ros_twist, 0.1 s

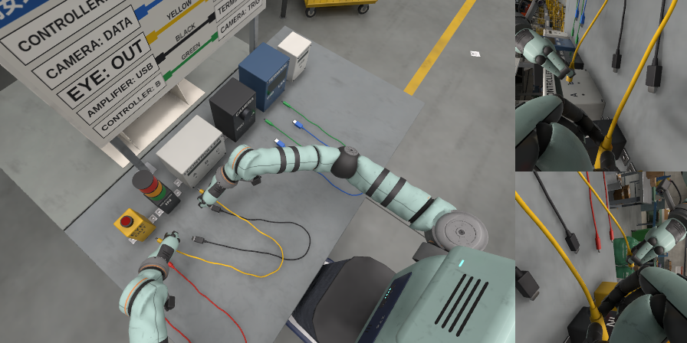R 666 64 89, 57 10 -82, -17 99 0, 3, tips 15 27 90, 15 47 91, 5 38 53. L 652 235 87, 56 9 -82, -16 99 0, 3, tips 15 -27 90, 15 -47 92, 5 -37 53. Base. Camera 410 144 821, 23 -31 -92, -76 -65 2

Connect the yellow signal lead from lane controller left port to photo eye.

right_twist: {linear: {x: 0.009, y: -0.083, z: 0.039}, angular: {x: -0.02, y: -0.04, z: -0.31}}
right_gripper: {position: 0.000}
right_thumb: {thumb_x: 0.000, thumb_y: 0.000, thumb_z: 0.000}
right_index: {index_x: 0.011, index_y: -0.011, index_z: -0.003}
right_middle: {middle_x: 0.000, middle_y: 0.000, middle_z: 0.000}
left_twist: {linear: {x: 0.022, y: 0.056, z: 0.038}, angular: {x: 0.00, y: 0.01, z: -0.28}}
left_gripper: {position: 0.000}
left_thumb: {thumb_x: -0.005, thumb_y: -0.013, thumb_z: -0.007}
left_index: {index_x: 0.003, index_y: 0.011, index_z: -0.011}
left_middle: {middle_x: 0.000, middle_y: 0.000, middle_z: 0.000}
cmd_vel: {linear: {x: 0.000, y: 0.000}, angular: {z: 0.00}}
